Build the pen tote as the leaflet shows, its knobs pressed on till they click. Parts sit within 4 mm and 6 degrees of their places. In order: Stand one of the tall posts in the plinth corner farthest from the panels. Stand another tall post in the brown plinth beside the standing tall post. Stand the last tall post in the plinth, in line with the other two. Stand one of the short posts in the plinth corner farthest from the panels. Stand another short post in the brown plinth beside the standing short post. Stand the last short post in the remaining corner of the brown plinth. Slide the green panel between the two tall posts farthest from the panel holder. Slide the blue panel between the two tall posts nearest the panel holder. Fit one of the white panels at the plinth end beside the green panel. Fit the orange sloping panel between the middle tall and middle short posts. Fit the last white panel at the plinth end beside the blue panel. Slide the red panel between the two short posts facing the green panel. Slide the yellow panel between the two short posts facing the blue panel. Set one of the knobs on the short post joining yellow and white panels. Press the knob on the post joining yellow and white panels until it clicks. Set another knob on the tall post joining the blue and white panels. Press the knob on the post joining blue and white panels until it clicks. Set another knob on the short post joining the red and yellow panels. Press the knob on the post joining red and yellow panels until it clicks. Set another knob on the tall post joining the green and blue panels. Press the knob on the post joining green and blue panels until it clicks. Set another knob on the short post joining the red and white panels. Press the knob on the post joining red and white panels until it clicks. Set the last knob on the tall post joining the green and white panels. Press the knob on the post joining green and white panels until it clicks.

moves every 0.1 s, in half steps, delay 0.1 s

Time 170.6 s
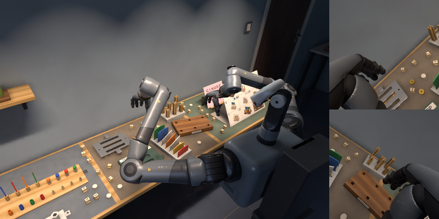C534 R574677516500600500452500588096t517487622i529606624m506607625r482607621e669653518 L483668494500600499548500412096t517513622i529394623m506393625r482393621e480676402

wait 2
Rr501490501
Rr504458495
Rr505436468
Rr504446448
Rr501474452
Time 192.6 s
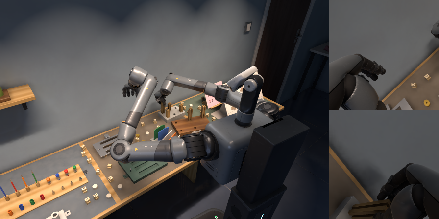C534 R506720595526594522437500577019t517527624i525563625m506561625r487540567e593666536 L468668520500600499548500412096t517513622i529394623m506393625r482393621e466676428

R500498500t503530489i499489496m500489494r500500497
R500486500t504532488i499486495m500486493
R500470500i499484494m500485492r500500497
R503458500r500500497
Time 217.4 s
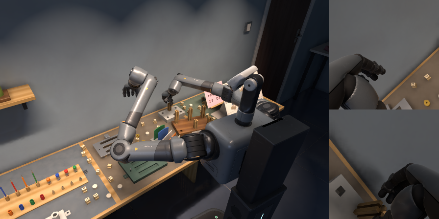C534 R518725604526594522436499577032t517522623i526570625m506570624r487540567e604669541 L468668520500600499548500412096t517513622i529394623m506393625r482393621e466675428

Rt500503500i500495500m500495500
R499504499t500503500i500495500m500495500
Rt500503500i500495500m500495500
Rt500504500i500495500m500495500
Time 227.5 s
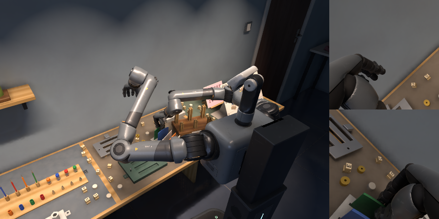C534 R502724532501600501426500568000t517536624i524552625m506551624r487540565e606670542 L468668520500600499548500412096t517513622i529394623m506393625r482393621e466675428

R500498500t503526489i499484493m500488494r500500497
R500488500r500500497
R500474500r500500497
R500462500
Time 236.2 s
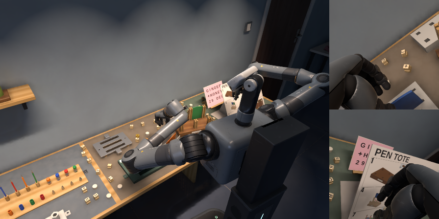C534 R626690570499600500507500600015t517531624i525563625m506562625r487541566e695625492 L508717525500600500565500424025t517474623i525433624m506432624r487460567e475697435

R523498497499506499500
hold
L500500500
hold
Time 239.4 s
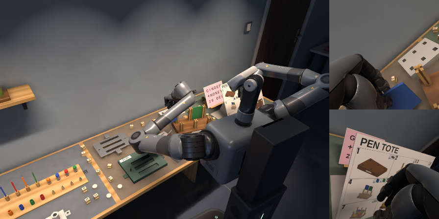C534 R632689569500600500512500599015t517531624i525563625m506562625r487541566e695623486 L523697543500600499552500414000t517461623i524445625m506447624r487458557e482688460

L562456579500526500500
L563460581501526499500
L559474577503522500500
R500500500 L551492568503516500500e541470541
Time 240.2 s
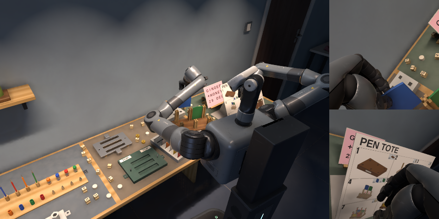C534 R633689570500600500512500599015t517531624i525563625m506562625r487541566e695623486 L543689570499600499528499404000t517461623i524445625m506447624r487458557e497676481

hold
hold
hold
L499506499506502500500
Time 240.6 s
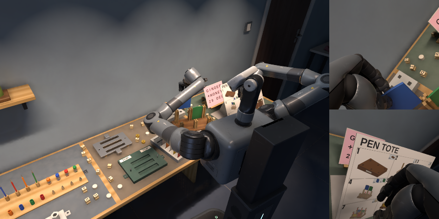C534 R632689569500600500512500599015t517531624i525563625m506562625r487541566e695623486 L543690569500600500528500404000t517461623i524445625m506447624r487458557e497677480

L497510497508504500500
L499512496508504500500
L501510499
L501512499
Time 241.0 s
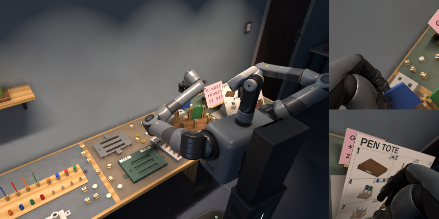C534 R632689569500600500512500599015t517531624i525563625m506562625r487541566e695623486 L543692569500600505526505404000t517461623i524445625m506447624r487458557e495679478

L500512500
L500512500t504477490i499513494r500499499
L500510500
L500508500
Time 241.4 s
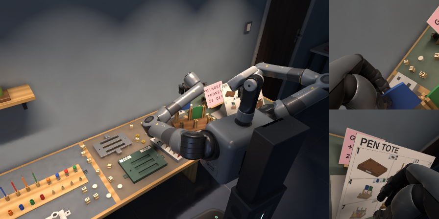C534 R632689569500600500512500599015t517531624i525563625m506562625r487541566e695623486 L543695569500600505526505404000t517461623i524445625m506447624r487458557e495681477

hold
hold
hold
L500516500
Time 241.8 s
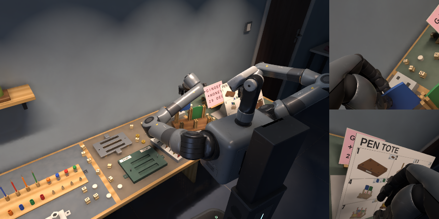C534 R632689569500600500512500599015t517531624i525563625m506562625r487541566e695623486 L543696569500600505526505404000t517461623i524446624m506447624r486457556e495681477

L500532500
L499550499
L500558500
L500564500
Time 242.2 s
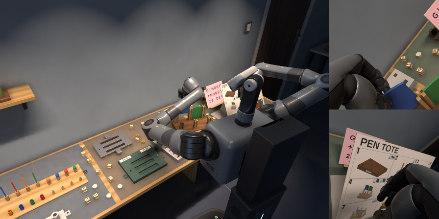C534 R632689569500600500512500599015t517531624i525563625m506562625r487541566e695623486 L543704569500600505526505404000t517461623i524446624m506447624r486457556e495685476

L500562500
L500552500
L501540499e497512492
L501524499
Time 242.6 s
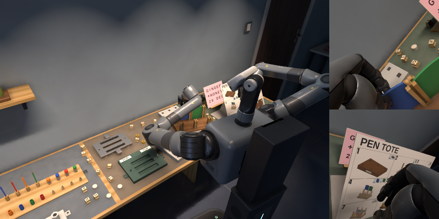C534 R632689569500600500512500599015t517531624i525563625m506562625r487541566e695623486 L543716569500600505526505404000t517461623i524446624m506447624r486457556e495690473

L499514499
L499506499
L500502500
hold
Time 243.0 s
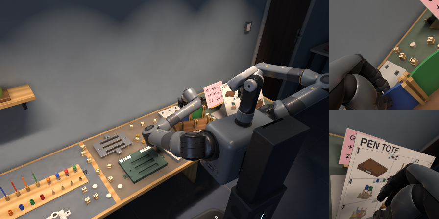C534 R632689569500600500512500599015t517531624i525563625m506562625r487541566e695623486 L543719569500600505526505404000t517461623i524446624m506447624r486457556e495691472

hold
Lt503482493i499510496m500509495
L500498500t501494498i500503499m500503499
Lt500501500i500499500m500499500
L500496500t500501500i500499500
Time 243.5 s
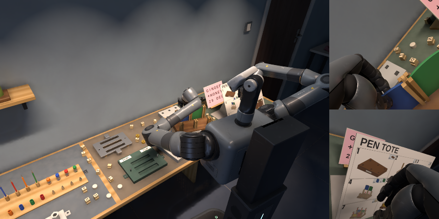C534 R632689569500600500512500599015t517531624i525563625m506562625r487541566e695623486 L543719569500600505526505404000t517462623i524445625m506446625r486457556e495691472

L500492500t500502500i500498500m500498500
L499488499t500502500i500498500m500498500
L499486499t500505500i501494500m500493500r500501502
L499482499t500511500i501490500m500488500r500501505
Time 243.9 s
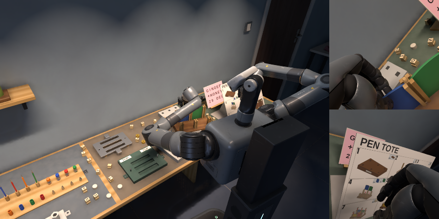C534 R632689569500600500512500599015t517531624i525563625m506562625r487541566e695623486 L543717569500600505526505404005t517464623i524442625m506444625r486457556e495691473

L500468497t500509500r500501505
L497458494501502501500r500501505
L494462489500512503500r500501505
L490478484500522503500i500499500r500501505
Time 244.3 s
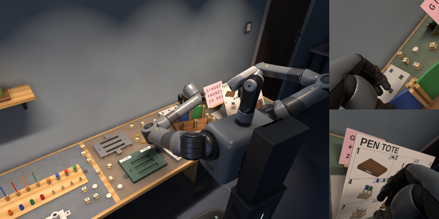C534 R632689569500600500512500599015t517531624i525563625m506562625r487541566e695623486 L543710568499600506524506403024t517473623i525433625m506433625r487459562e494689473

L487490482500530503500r500501504
L487496479499536504500
L489496480499538504500
L489500480499538504500
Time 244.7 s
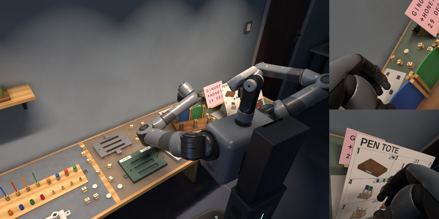C534 R632689569500600500512500599015t517531624i525563625m506562625r487541566e695623486 L540708564498600505501505400025t517474623i525433625m506432625r487460567e489687469

L489500480499536504500e473488476
L489502477499536504500
L483502469499534504500
L477506460500532503500
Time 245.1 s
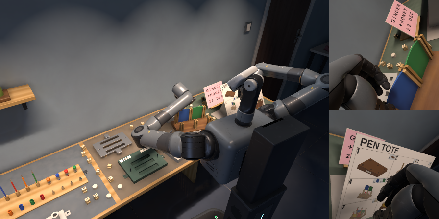C534 R632689569500600500512500599015t517531624i525563625m506562625r487541566e695623486 L538708560496600506474504404025t517474623i525432625m506432625r487460567e483686464

L475506457501530504500
L477508460501530504500
L480508469503532503500
L486506477503536500500
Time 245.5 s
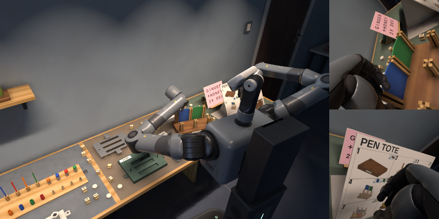C534 R632689569500600500512500599015t517531624i525563625m506562625r487541566e695623486 L533709551494599508452505412025t517474623i525432625m506432625r487460567e477685454

L489506480504536501500
L490504482504534501500
L493504487501522501500
hold
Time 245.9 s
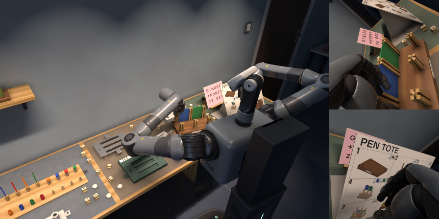C534 R632689569500600500512500599015t517531624i525563625m506562625r487541566e695623486 L530710547496599513432507427025t517474623i525432625m506432625r487460567e474684449

L500500500
hold
L501500499500502500500
L496502490501516501500
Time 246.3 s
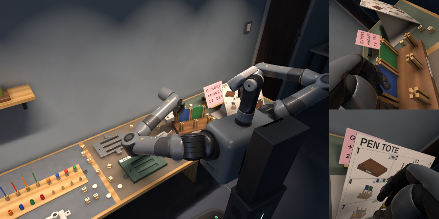C534 R632689569500600500512500599015t517531624i525563625m506562625r487541566e695623486 L530711547496599513430506428025t517474623i525432625m506432625r487460567e474684448

L489504483504530501500
L486506480504536501500
L487506479504538501500
L489506480504538501500
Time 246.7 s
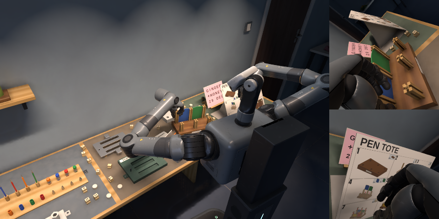C534 R632689569500600500512500599015t517531624i525563625m506562625r487541566e695623486 L528711544498599516417507445025t517474623i525432625m506432625r487460567e472684446

L487504482504536501500
L489504480504538501500
L487506479506538503500
L489506480506536503500
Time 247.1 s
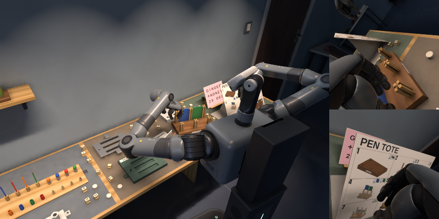C534 R632689569500600500512500599015t517531624i525563625m506562625r487541566e695623486 L526712539502598520405508471025t517474623i525432625m506432625r487460567e472683444

L487506482503536503500
L487504482503538503500
L487504482504538501500
L489506480504538501500
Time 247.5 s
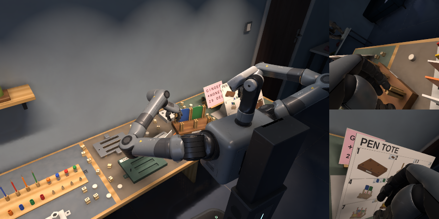C534 R632689569500600500512500599015t517531624i525563625m506562625r487541566e695623486 L524714535506597522400507498025t517474623i525432625m506432625r487460567e472684445

L489506480504538504500
L489504480504538504500
L487506482504536501500
L487506482504536501500
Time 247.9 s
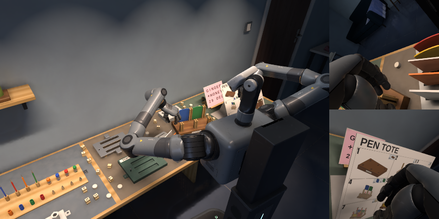C534 R632689569500600500512500599015t517531624i525563625m506562625r487541566e695623486 L521715531511597524404505527025t517474623i525432625m506432625r487460567e473684446

L487506482503536503500e500490508
L489506480504538504500
L486506480506538503500
L486506477504534501500
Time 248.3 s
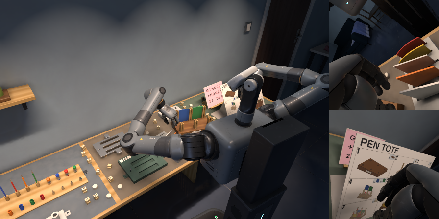C534 R632689569500600500512500599015t517531624i525563625m506562625r487541566e695623486 L519716527516596524415501552025t517474623i525432625m506432625r487460567e473683448

L485508473503532500500
L479518465503532500500
L476528462501532499500e490494482
L482534473501520499500e489484486
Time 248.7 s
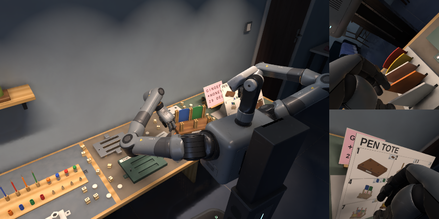C534 R632689569500600500512500599015t517531624i525563625m506562625r487541566e695623486 L515719520522595522430500571025t517474623i525432625m506432625r487460567e472683446

L492534489e494492491
L500522497
hold
L500500500
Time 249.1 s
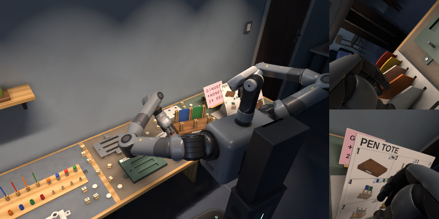C534 R632689569500600500512500599015t517531624i525563625m506562625r487541566e695623486 L514725518524595521434500576025t517474623i525432625m506432625r487460567e471682444

hold
Lt500498500i500503500m500503500
L500506500499500501500t500496500i500505500m500505500
L501516499t500496500i500505500m500505500
L500526497t500496500i499505500m500506500
L500530497t500497500i499505500m500506500
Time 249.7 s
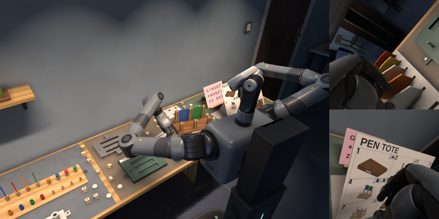C534 R632689569500600500512500599015t517531624i525563625m506562625r487541566e695623486 L514726518523595520434500575018t517471623i525436625m506436625r487460567e471682444

L499528499t500497500i499505500m500506500
L500520500t500497501i499506500m500506500
L500510500t500496500i499506500m500505500
Lt500496500i499506500m500505500
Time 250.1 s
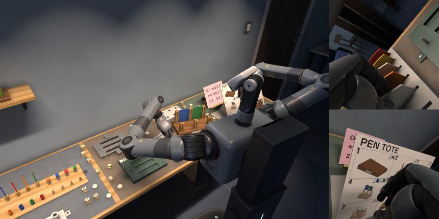C534 R632689569500600500512500599015t517531624i525563625m506562625r487541566e695623486 L514732517523595520434500576008t517467624i524442625m506444625r487460567e472685444

Lt500494500
L500500500t500498500m500501500
Lt501490496i500506497m500504497r500500499
Lt502481492i499511495m500509494r500500497
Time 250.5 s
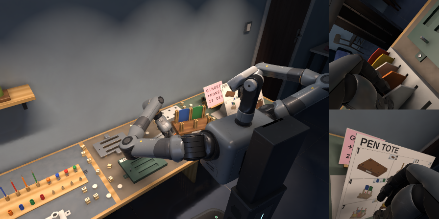C534 R632689569500600500512500599015t517531624i525563625m506562625r487541566e695623486 L514732517523595520434500576001t517465624i524446625m506447625r487460567e472685444

Lt503474489i499514494m500512493
Li499513494r500500497
L500498500r500500497
L500486500r500500497
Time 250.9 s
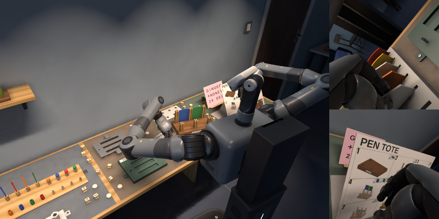C534 R632689569500600500512500599015t517531624i525563625m506562625r487541566e695623486 L514732517523595520434500575000t516463623i524448625m506448624r487460564e472685444

L500470500r500500497
L500458500
L501450501r500499497
L511436509499496499500
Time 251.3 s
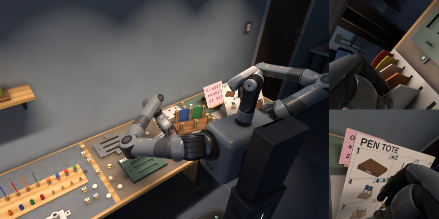C534 R632689569500600500512500599015t517531624i525563625m506562625r487541566e695623486 L514727517523595520434500575000t516463623i524448624m506448624r487460560e471683444

L523424517499490499500e499470521
L538418527500482500500r500499498e501468527
L552418538500474500500e506470534
L568432548500472500500
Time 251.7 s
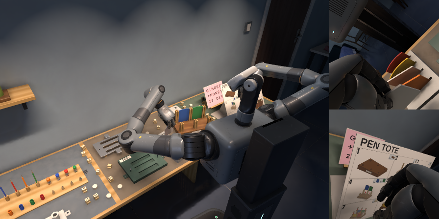C534 R632689569500600500512500599015t517531624i525563625m506562625r487541566e695623486 L518712521522595522429500570000t516463623i524448624m506448624r487459558e471677447

L576450557500472500500
L578468558500472500500
L576480557501470499500
L573484554501466499500
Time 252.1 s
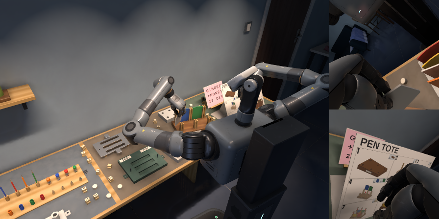C534 R632689569500600500512500599015t517531624i525563625m506562625r487541566e695623486 L533700533516596525416500554000t516463623i524448624m506448624r487458557e475674458

L569486550501462499500e521490533
L566488550501460499500e521484533
L568490551503460500500
L568490551503462500500
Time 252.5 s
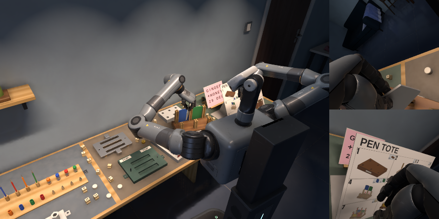C534 R632689569500600500512500599015t517531624i525563625m506562625r487541566e695623486 L548697544509596528405500530000t516463623i524448624m506448624r487458557e481671467

L569488550501462499500
L568488551501462499500
L568488551503462500500
L568488551503460500500
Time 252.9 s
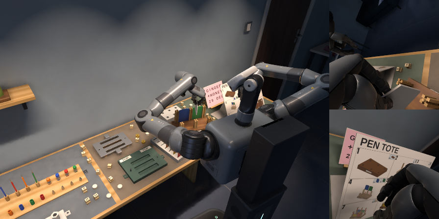C534 R632689569500600500512500599015t517531624i525563625m506562625r487541566e695623486 L562694555501596529400500502000t516463623i524448624m506448624r487458557e488669475

L568490551503462500500
L569498553501470501500
L562508548501482501500
L539524531503492500500e537500520
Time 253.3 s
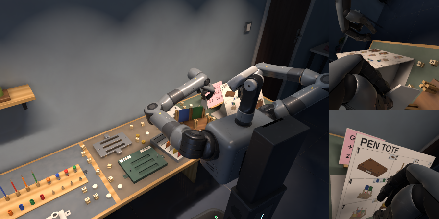C534 R632689569500600500512500599015t517531624i525563625m506562625r487541566e695623486 L577692566493596528403500476000t516463623i524448624m506448624r487458557e499665484

L513532513e510510504
L499526501e497512497
L496510499e496502499
Le497496500
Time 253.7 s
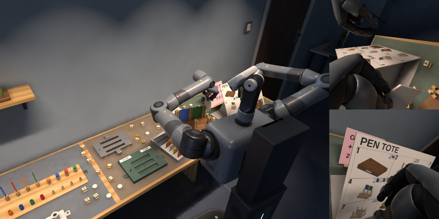C534 R632690569500600500512500599015t517531624i525563625m506562625r487541566e695623486 L582698570492595529404500473000t516463623i524448624m506448624r487458557e504665487

hold
Lt504476489r500499500
L500504500501498499500
L501508501
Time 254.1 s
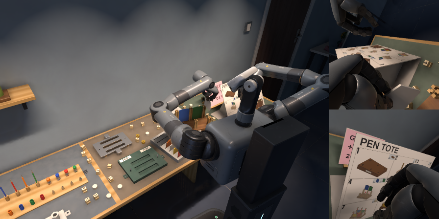C534 R632689569500600500512500599015t517531624i525563625m506562625r487541566e695624486 L582698570492595529404500473000t516463623i524448624m506448624r487458556e504665487

L501512501500500497500
L503512500500500497500
L500512500
L500510500
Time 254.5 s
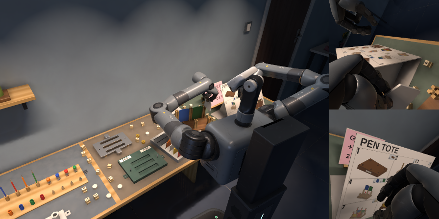C534 R632689569500600500512500599015t517531624i525563625m506562625r487541566e695624486 L582700570493595530404502472000t517462623i524447625m506448624r486457557e503667486

L500512500
L500512500
L500512500
L500510500
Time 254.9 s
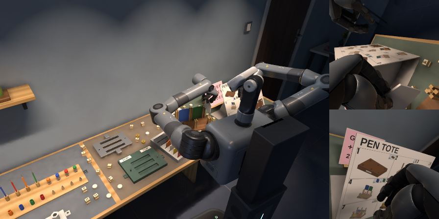C534 R632689569500600500512500599015t517531624i525563625m506562625r487541566e695624486 L582702571493595529404502472000t517462623i524447625m506448624r486457557e503668486

L499510499
L499510499
L500512500
L500512500
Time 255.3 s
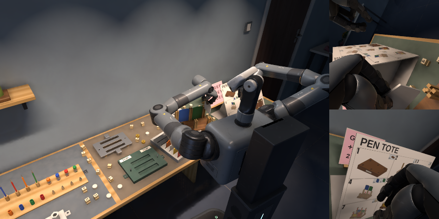C534 R632689569500600500512500599015t517531624i525563625m506562625r487541566e695624486 L582705570493595530404502472000t517462623i524447625m506448624r486457557e503669486

L500512500
L501512499
L501510499
L500510500
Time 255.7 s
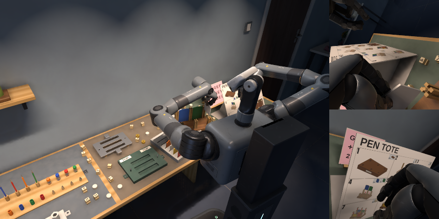C534 R632689569500600500512500599015t517531624i525563625m506562625r487541566e695624486 L582707571493595530404502472000t517462623i524447625m506448624r486457557e503670486

L500510500
L499512499
L499512499
L500512500
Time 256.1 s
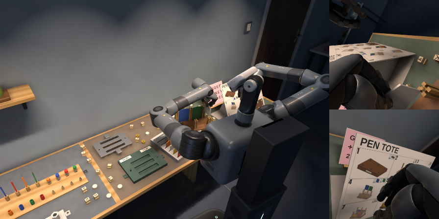C534 R632689569500600500512500599015t517531624i525563625m506562625r487541566e695624486 L583710570493595530404502472000t517462623i524447625m506448624r486457557e503672486

L500510500
hold
hold
hold
